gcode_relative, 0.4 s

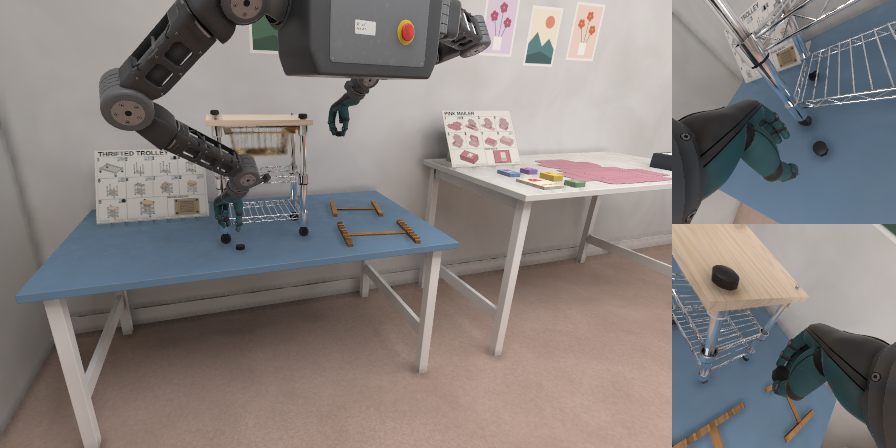R 412 -234 377, 1 -1 -100, 98 20 1, 22, tips 16 29 124, 24 65 125, 6 67 125, -10 42 56. L 389 188 103, 1 -1 -100, -94 -35 0, 42, tips 15 -18 124, 23 -75 126, 6 -76 125, -10 -40 66. Base. Camera -744 534 529, 78 -52 -34, -54 -84 2

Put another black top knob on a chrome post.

T1 G91 G1 X65.7 Y4.0 Z70.6 A0.0 B0.0 C-1.2 S7.5
T2 G91 G1 X15.9 Y-29.2 Z-20.1 A0.0 B-0.1 C7.2 S42.4
